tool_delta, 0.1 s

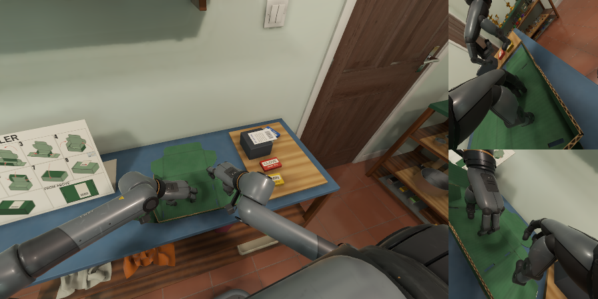R -16 582 378, -16 96 25, -61 -29 74, 29, tips 17 15 108, 27 78 109, 6 44 75, -13 40 67. L -158 648 341, -3 98 19, -95 3 -32, 47, tips 17 -15 123, 26 -79 125, 6 -78 125, -13 -40 67. Base. Camera 1448, 0 73 68, 100 0 0

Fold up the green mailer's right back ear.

R481512518503507477500t500500500i500499500m500500500r500500500 L503502513499501500504t501499500i501492501m500500500r500500500 B500500500
